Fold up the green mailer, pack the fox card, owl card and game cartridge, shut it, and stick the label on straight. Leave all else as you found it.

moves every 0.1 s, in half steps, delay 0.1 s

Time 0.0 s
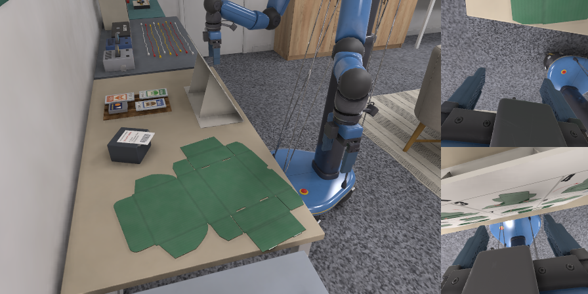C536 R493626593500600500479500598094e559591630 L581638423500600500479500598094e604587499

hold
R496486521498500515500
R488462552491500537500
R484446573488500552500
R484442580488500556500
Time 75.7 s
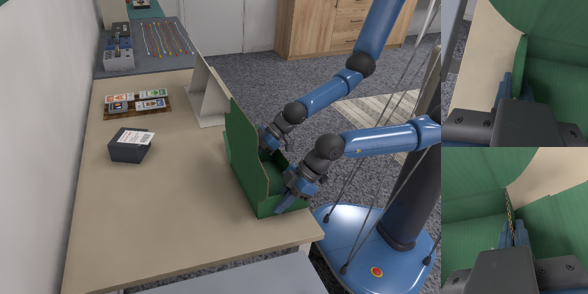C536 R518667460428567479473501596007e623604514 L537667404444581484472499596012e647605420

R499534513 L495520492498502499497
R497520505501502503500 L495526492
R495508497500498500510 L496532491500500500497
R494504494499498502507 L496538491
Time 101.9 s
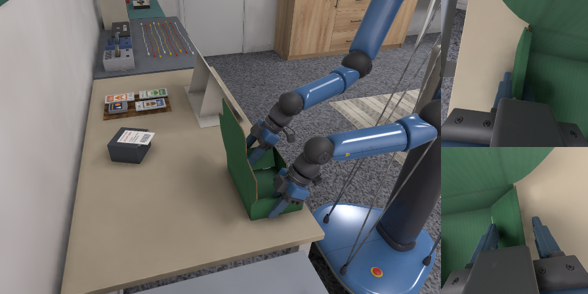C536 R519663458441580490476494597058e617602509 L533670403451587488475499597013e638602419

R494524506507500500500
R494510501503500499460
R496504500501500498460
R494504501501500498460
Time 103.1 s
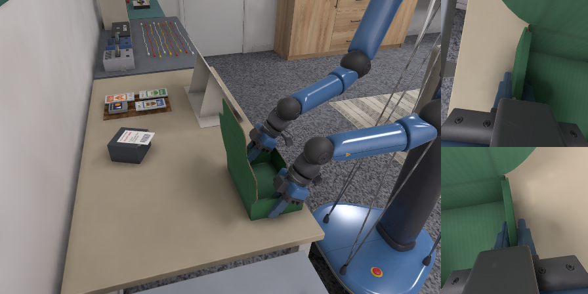C536 R519667460441581491475493597014e617602509 L533670403451587489475499597013e639602418

hold
hold
hold
R495506497500502500500
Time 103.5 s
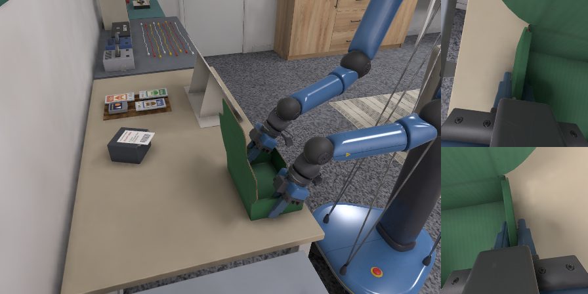C536 R519667460441581491475493597014e617602509 L533670403451587488475499597013e638602418

R496504495492502497500
R496504495488502497500
R495504497488502497500
R495510497494502498500
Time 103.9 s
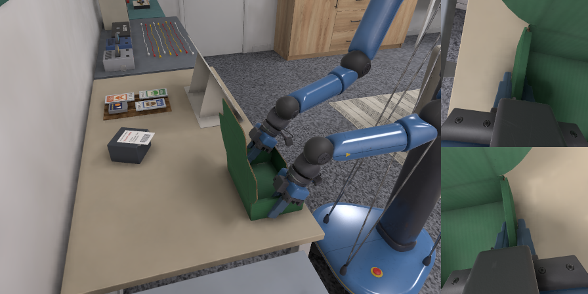C536 R519667460443581486475499597013e617602510 L533670403451587488475499597013e639602419

R495514497502500501507
R496524500
R497532501
R499542502
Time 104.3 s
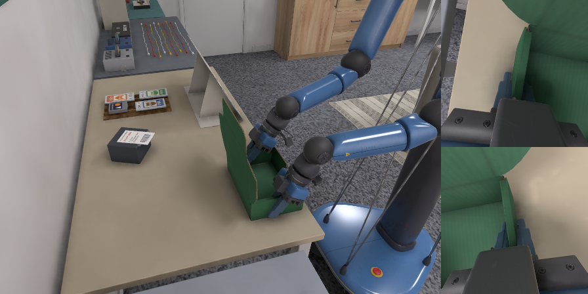C536 R519667460443581486476500597013e617602510 L533670403452587488475499597013e638602418

R501548503
R501552503
R501558503
hold
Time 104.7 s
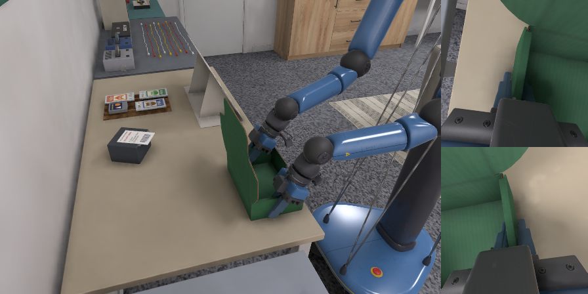C536 R519669460444582486476500597014e615601509 L533670403452587488475499597013e637602418

R500556504
hold
hold
R501530503500500504500 L502516501500500504500
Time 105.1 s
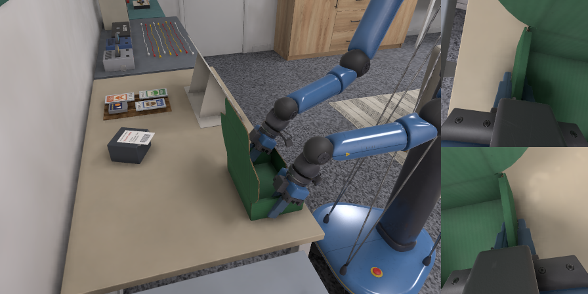C536 R519669460445582486476500597014e615601509 L533670403452587488475499597013e637602418

R502508501499500502490 L502504501498500503520
R501502498 L498500499
R499502497
hold
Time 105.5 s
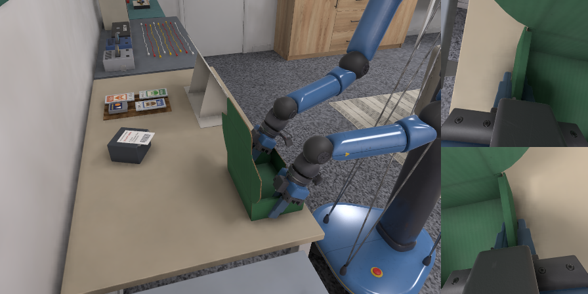C536 R519669460447583486476500597013e617602510 L534670402452587488475500597020e640603419

hold
hold
R498504499 L502500501500500500514
R500494500 L508468503
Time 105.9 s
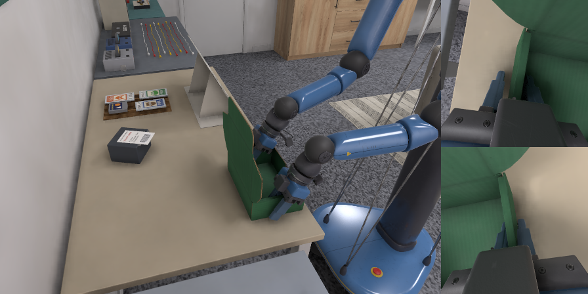C536 R519669460446583486476501597013e617602510 L534670403451586488475500597040e640603419

R500484500 L513432506
R503478499 L517412506
R500476500 L518410505
R500486500 L517412504
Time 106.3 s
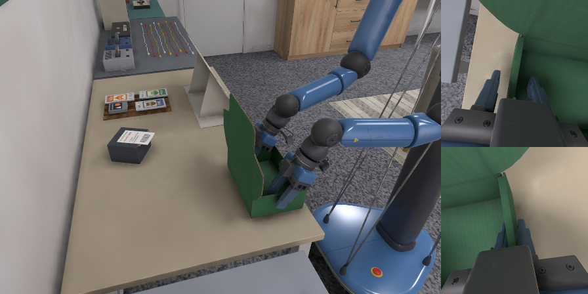C536 R520666460445582486475500597013e618603511 L537655404451586487475500597047e644604419

R499496502498504499500 L518420502500500500495
R499500513498518499500 L530446491
R496500526500532500500 L541470476
R497500531500538500500 L549482472
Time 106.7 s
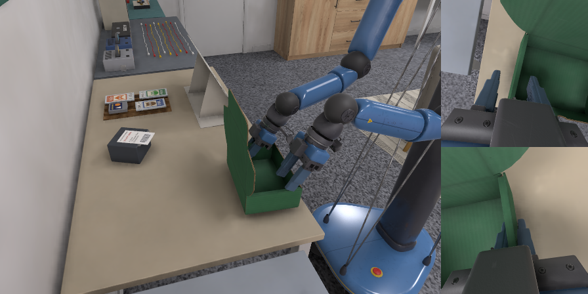C536 R519665462444582491485501599013e618603511 L542640402451586487475500597042e648605420

R498498532500540500500 L549482472
R500500533500540500500 L549484472
R497500534500540500500 L549484472
R496500533500540500500 L546484472
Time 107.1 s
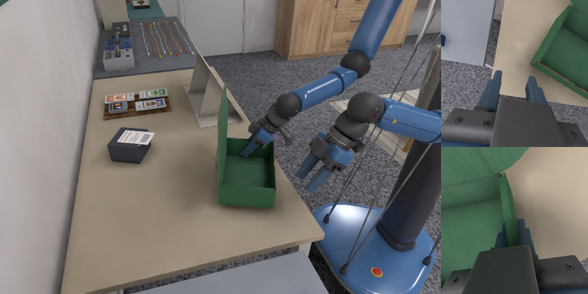C536 R519665469444582509516501599013e617602509 L553636396451586488475499597042e656607420

R497500531499536502500 L542486475
R500500519499522502500 L527492484
hold
L502500501
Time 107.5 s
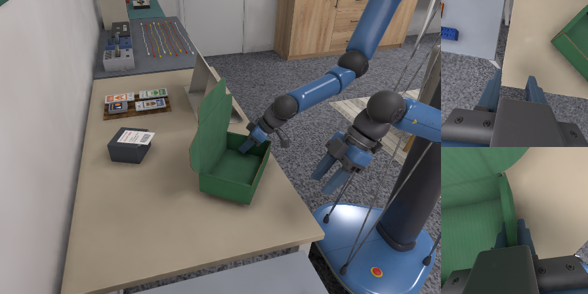C536 R518664474446582520537501593013e614600507 L560633392451586488475499597042e662607420

hold
hold
R500500500
R502498501 L503500499
R505496503 L504496500
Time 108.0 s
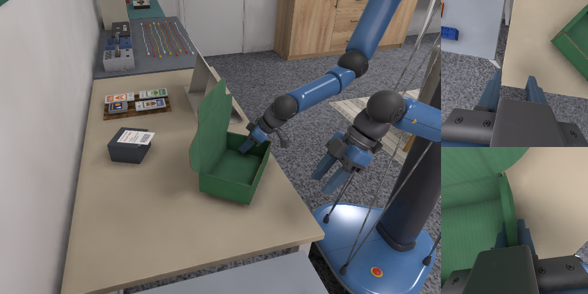C536 R518665474446582520536501593013e614600507 L560633392451586487475500597042e662607420

R508496503 L506496502
L506498502
hold
hold
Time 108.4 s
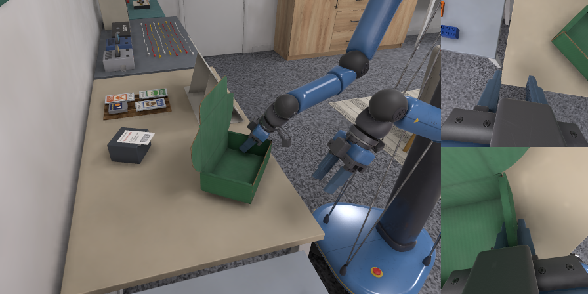C536 R519664475446582520536501593013e615601508 L562633392451586487475500597042e663607421

hold
B500498502
B502492507
B505483515
B508473523
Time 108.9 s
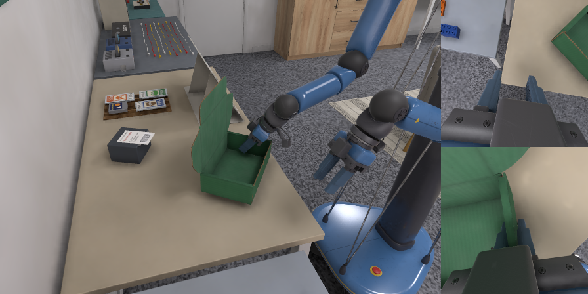C536 R518664474446582520535501594013e614601508 L562633392451586487473499596042e663607422

R497502505498500499500 B510464530
B512457536
L497498505 B514451542
B516446547
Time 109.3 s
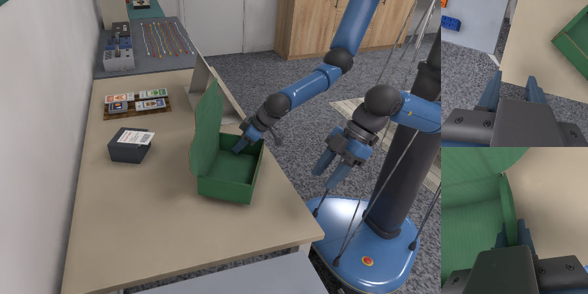C536 R510664474445582514525501597013e604601516 L562633396452586482464500593042e661607434

B518442552
B519439555
B520437556
B520436556
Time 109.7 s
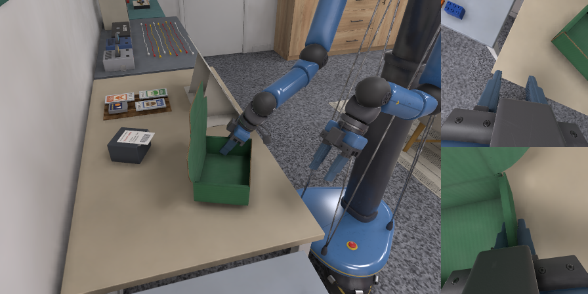C536 R499664470443582505509501600013e585601527 L563633402456586475449500586042e654607455

B520437556
B519438555
B518441552
B516445548
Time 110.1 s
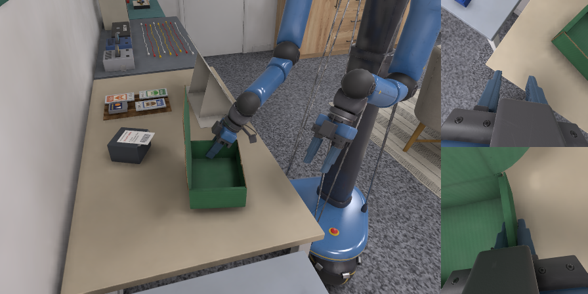C536 R487664465443582495492501600013e562601535 L561633409461586467435500576042e642607476

B515451544
B513457538
B510464532
B507472525
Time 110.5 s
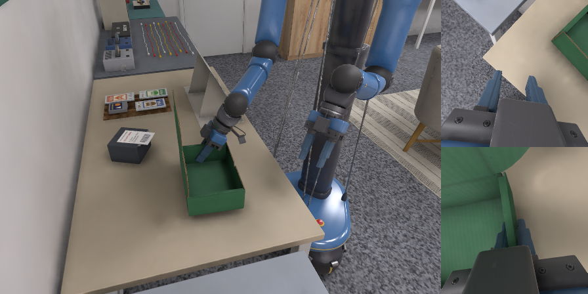C536 R478664460445582488479501598013e543601539 L559633414466586462426500567042e630607492

B505480517
B503489509
hold
hold
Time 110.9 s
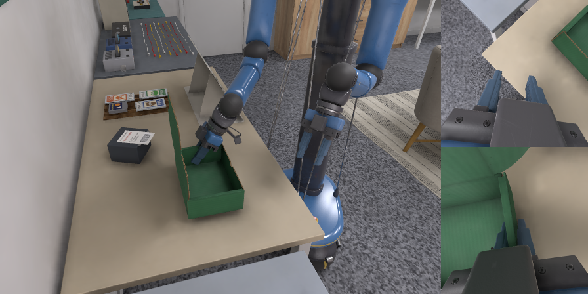C536 R476664457445582485475501597013e535601540 L559633415468586461423500564042e625607498

hold
hold
hold
hold
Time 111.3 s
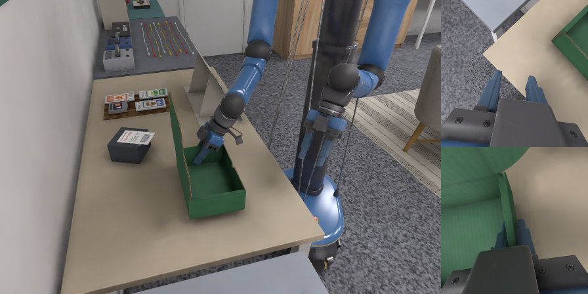C536 R477664457445582485475501597013e535601540 L560633415467586461423500564042e625607497

R494514498
R493526496
R496522495
R499516497500500500520
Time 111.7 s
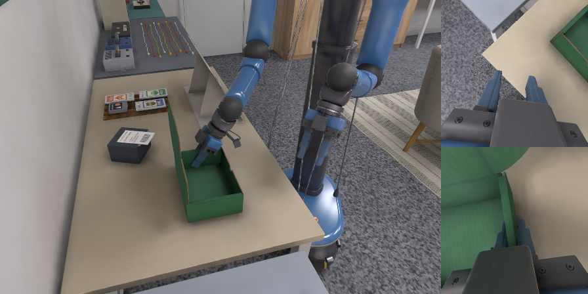C536 R475668457445582485475501597013e534600539 L559633415467586461423500564042e625607498

R500508500
R501506503
hold
hold
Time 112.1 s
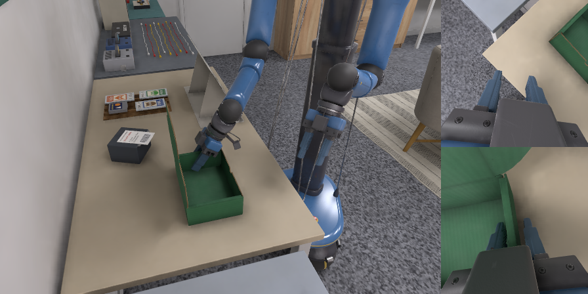C536 R475669456446583485475501597033e534600537 L559633415467586461423500564042e625607498

hold
hold
hold
R502462504
R504418505499500502540
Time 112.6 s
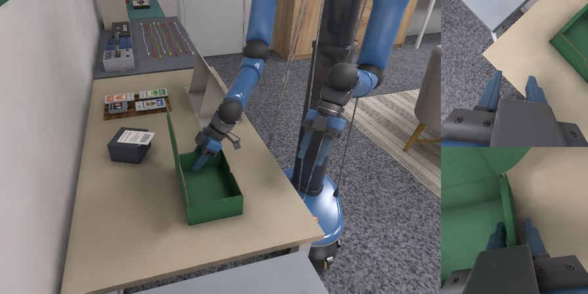C536 R475668457446583486475501597033e534600537 L559633415467586461423500564042e625607498

R503398507499500502540
R495402518502500501540
R478426550501500498540
R458450580501500498540
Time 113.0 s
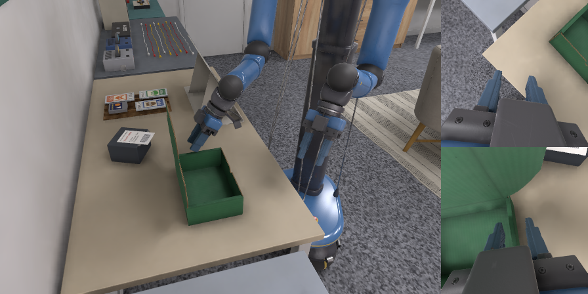C536 R475647460445582485475501597044e535602542 L559633415467586461423500564042e625607498

R450464594502500497540
R448466597502500497528
R442464591502500497500
R437464583
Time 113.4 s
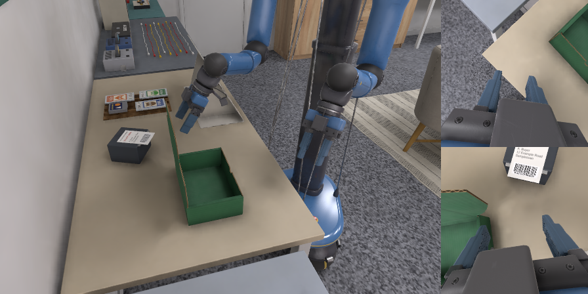C536 R464639480448584486474501597094e536605554 L559633415467586461423500564042e625607498

R426462571501502498500
R414462561502502497500
R408460555
R410462556502500497500
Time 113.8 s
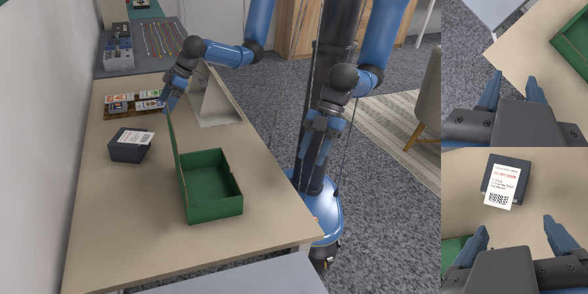C536 R446631495450585486475501597093e532605557 L559633415467586461423500564042e625607498

R410460556
R411460557501502498500
R412460556501502498500
R412462556502500497500
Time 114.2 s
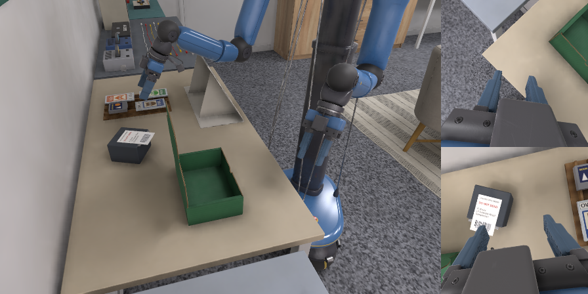C536 R426622508452587487475501597093e520602555 L559633415467586461423500564042e625607498

R412472563
R417486570501500498500
R422500578499500497500
R427510584499502497500
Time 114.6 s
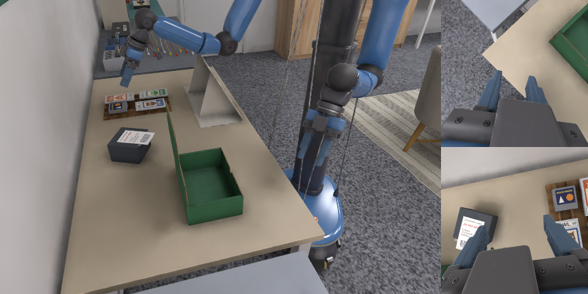C536 R407617523454588487475501597093e505596556 L559633415467586461423500564042e625607498

R431516586501502498500
R432518585501500498500
R442532587502500497500
R456546588
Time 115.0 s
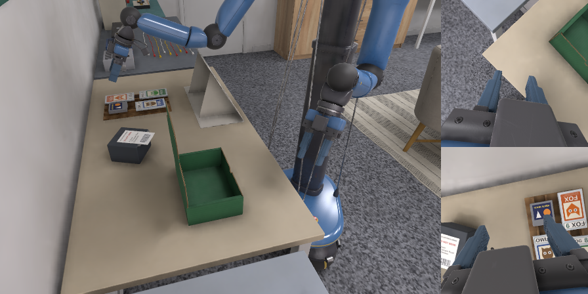C536 R392621542456589488475501597093e495591562 L559633415467586461423500564042e625607498

R468560587501500498500
R477566585501500498500
R479568584501500498500
R481570585502502497500
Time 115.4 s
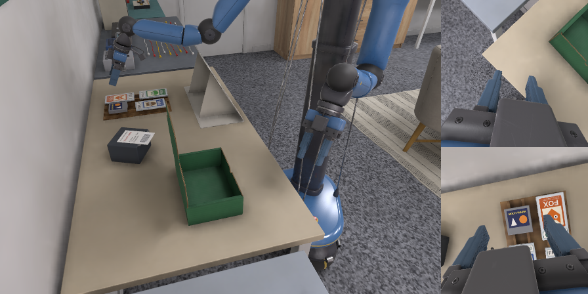C536 R385635561458590489475501597093e490588569 L559633415467586461423500564042e625607498

R490568586
R503566585501500498500
R516568575501500498500
R524568558501500498500
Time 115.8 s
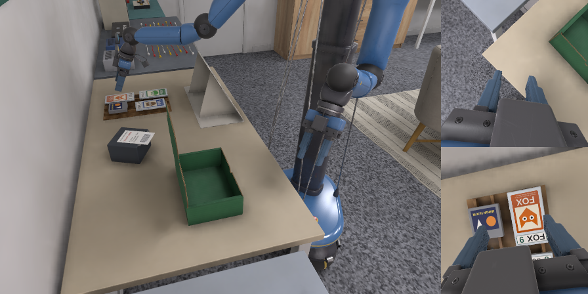C536 R384650580460591490476500597093e486584577 L559633415467586461423500564042e625607498

R520544532501500498500
R508514510
hold
hold
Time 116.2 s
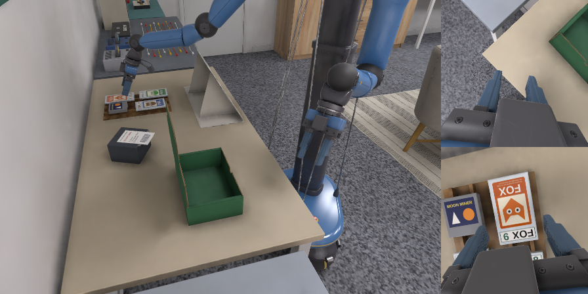C536 R387658586461591490476500597093e487585581 L559633415467586461423500564042e625607498

hold
hold
hold
hold
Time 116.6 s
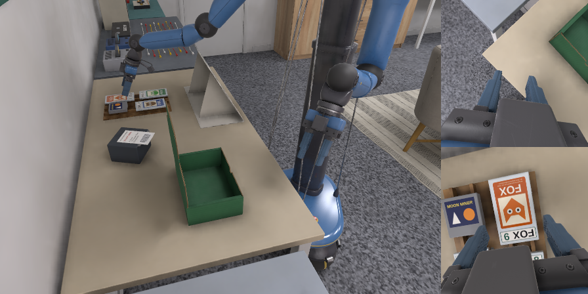C536 R387658586461591490476500597093e487585581 L559633415467586461423500564042e625607498

R501498498
hold
hold
hold
R498522503
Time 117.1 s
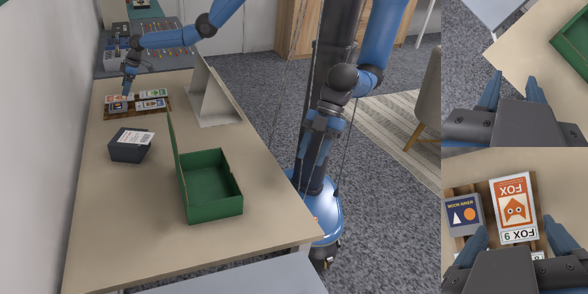C536 R387658586461591490476500597093e487585581 L559633415467586461423500564042e625607498

R497544508
R498544506
R499532502
R500516500
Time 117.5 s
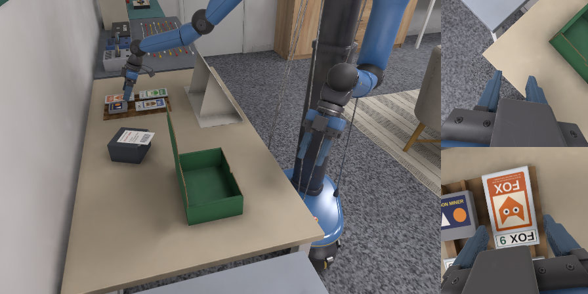C536 R387665587461591490476500597093e483581582 L559633415467586461423500564042e625607498

hold
hold
R503500499500500500481
hold
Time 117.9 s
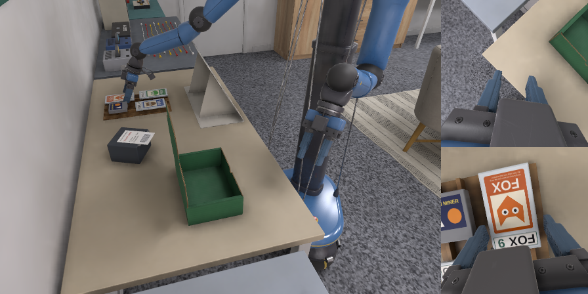C536 R387667587461591490476500597093e481579582 L559633415467586461423500564042e625607498

R500500500
hold
hold
hold
